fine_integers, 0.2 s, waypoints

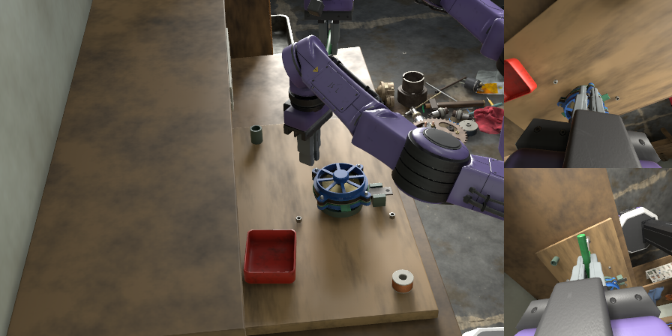R 452 -339 215, 0 0 -100, -99 17 0, 11. L 507 -106 111, 1 0 -100, -58 -82 0, 9. Base. Camera 538 1027 982, 6 -78 -62, -100 -1 -7
45212,-33935,21509,-20234,24021,41,1115,50740,-10560,11116,29912,-9531,96,886,0,0,0

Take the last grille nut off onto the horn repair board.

45204,-33907,21569,-20235,24024,34,0,53962,-8828,9592,29909,-9539,-41,0,-22,2,0
